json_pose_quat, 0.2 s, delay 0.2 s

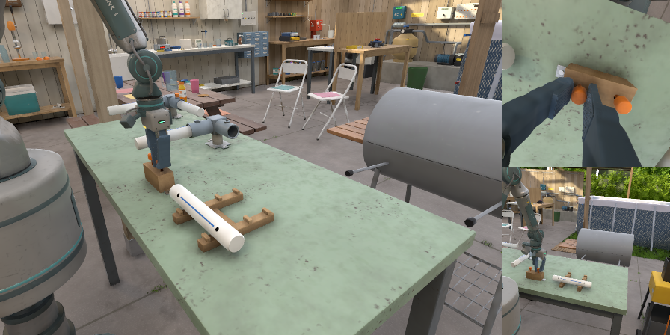R 374 -121 70, 0 0 -100, 9 100 0, 19. Base. Camera 35 -884 405, 60 69 -41, 75 -66 -3
{"arm": {"position": [0.374, -0.121, 0.070], "rotation": [0.001, 0.047, 0.999, -0.001], "gripper": 0.019}, "base": [0.000, 0.000, 0.000]}

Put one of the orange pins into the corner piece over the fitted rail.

{"arm": {"position": [0.374, -0.122, 0.080], "gripper": 0.000}}
